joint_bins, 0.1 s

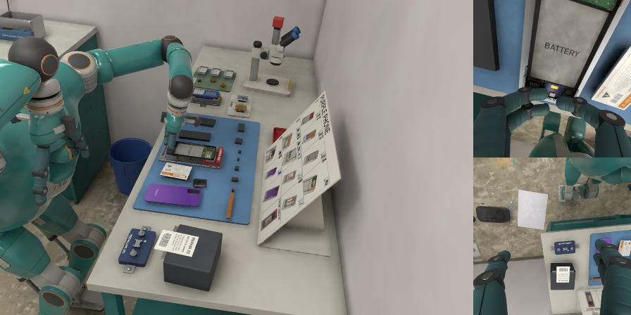R joints 142 95 -61 125 136 -112 -16, 308 -251 275, 0 0 -100, 0 100 0, 126, tips 0 -75 146, 12 74 147, -12 74 147. L joints 100 76 -62 125 -76 95 -1, 384 200 33, -18 2 -98, 25 -97 -7, 9, tips 0 14 129, 12 -13 131, -12 -10 129. Torso joints 361. Base. Camera 694 -777 782, -7 79 -60, 98 15 9

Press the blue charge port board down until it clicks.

128 128 128 128 128 128 128 255 128 128 128 128 128 128 128 128 128 128 128 128 128 128 128 128 21 128 128 128 128 128 128 128 128 128 128 128 128 128
